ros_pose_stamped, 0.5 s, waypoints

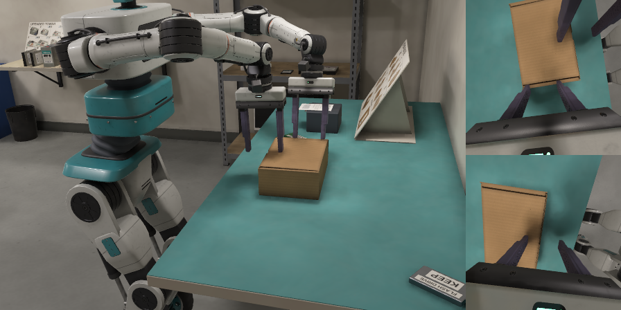R 451 -29 890, 4 0 -100, -100 -2 -4, 80. L 556 96 888, 1 -27 -96, -100 0 -1, 70. Base. Camera 759 -1251 1379, -29 88 -38, 95 29 -5
right_pose: {position: {x: 0.4511, y: -0.0294, z: 0.8898}, orientation: {x: -0.716, y: 0.698, z: -0.015, w: 0.016}}
right_gripper: {position: 0.0804}
left_pose: {position: {x: 0.5562, y: 0.0964, z: 0.8880}, orientation: {x: 0.701, y: -0.700, z: 0.100, w: 0.095}}
left_gripper: {position: 0.0700}
base: {forward: 0.0000, left: 0.0000, turn_left: 0.000}

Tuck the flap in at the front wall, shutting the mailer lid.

right_pose: {position: {x: 0.4503, y: -0.0296, z: 0.8910}, orientation: {x: -0.715, y: 0.698, z: -0.011, w: 0.013}}
right_gripper: {position: 0.0801}
left_pose: {position: {x: 0.5556, y: 0.0983, z: 0.8858}, orientation: {x: 0.701, y: -0.701, z: 0.094, w: 0.091}}
left_gripper: {position: 0.0703}
